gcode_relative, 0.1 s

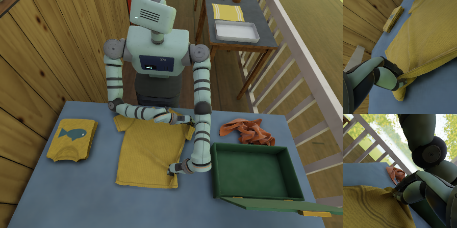R 399 218 842, 0 54 -84, 0 84 54, 0, tips 14 37 103, 19 48 105, 4 45 104. L 676 137 846, 11 3 -99, -4 100 2, 0, tips 14 -35 103, 18 -48 105, 3 -48 104. Base. Camera 875 85 1697, -53 2 -85, -5 100 5

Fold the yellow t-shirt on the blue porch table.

T1 G91 G1 X-3.0 Y-8.1 Z2.4 A-0.8 B0.0 C0.2 S0.0
T2 G91 G1 X-1.3 Y-2.0 Z-0.6 A0.6 B-0.4 C-0.4 S0.5
